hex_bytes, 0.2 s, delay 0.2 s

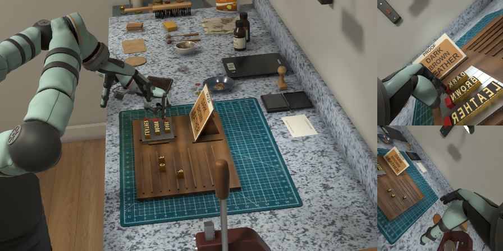R -181 626 1247, 0 100 0, 96 0 27, 81, tips 13 -10 103, 18 89 104, 3 90 105. L -136 897 1663, 22 97 -10, -97 21 -11, 0, tips 18 -37 68, 15 -40 105, 5 -37 63. Base. Camera 952, -3 49 87, 100 6 0

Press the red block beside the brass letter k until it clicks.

8008008008008008000008008008008008008008008008007F57D48158B3802816FFF800800800800800800800800800800800800
